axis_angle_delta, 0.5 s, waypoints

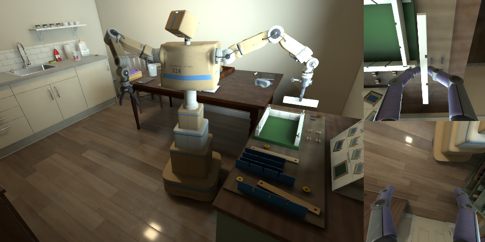R 296 -367 148, 0 0 -100, 0 100 0, 126, tips 0 -74 146, 0 74 147. L 32 764 163, 0 1 -100, -97 25 0, 7, tips 0 12 145, 0 -12 146. Base. Camera 1384 407 713, -82 -29 -49, -30 95 -6

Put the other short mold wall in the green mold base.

right position: 0.0 0.1 0.0
left position: 0.0 0.1 0.5; rotation: -0.99 0.04 0.11 0.3; gripper: 0.0; thumb: 0.0 -2.6 -1.5; index: 0.0 3.7 -2.5
base: 0.1 0.0 0.0
